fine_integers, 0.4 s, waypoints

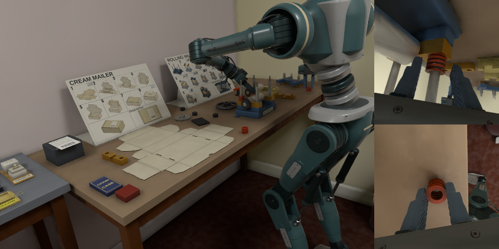R 364 -418 33, 0 0 -100, -96 -29 0, 26. L 412 -5 99, -32 -62 -72, 89 -46 0, 40. Base. Camera -609 1066 471, 79 -51 -34, -57 -81 -10
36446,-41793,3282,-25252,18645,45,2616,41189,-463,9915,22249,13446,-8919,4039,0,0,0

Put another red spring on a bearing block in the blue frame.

36047,-38178,9225,-25324,18700,68,33,42866,5142,15550,22227,13453,-8988,4039,-47,24,1
